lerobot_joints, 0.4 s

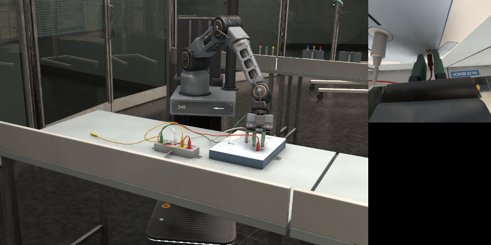R joints -34 52 86 -48 25 78, 585 284 66, 50 -4 -86, 6 100 -1, 19. Torso joints 544. Base. Camera 2110 187 598, -95 -11 -29, -12 99 1
{"j1.pos": -34.0, "j2.pos": 51.6, "j3.pos": 86.5, "j4.pos": -47.8, "j5.pos": 24.8, "j6.pos": 78.5, "grip.pos": 20, "t1.pos": 544.2, "forward.pos": 0.0, "left.pos": 0.0, "turn_left.pos": 0.0}

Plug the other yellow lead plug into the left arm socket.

{"j1.pos": -34.4, "j2.pos": 48.7, "j3.pos": 88.7, "j4.pos": -46.9, "j5.pos": 25.4, "j6.pos": 77.7, "grip.pos": 20, "t1.pos": 544.3, "forward.pos": 0.0, "left.pos": 0.0, "turn_left.pos": 0.0}
